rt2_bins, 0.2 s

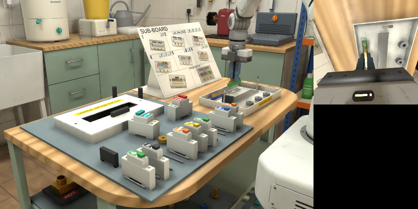R 518 -419 66, 0 0 -100, -100 4 0, 7. Base. Camera -10 674 373, 62 -71 -34, -76 -65 -1

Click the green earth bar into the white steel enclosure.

0 129 128 120 128 128 130 255 128 128 128
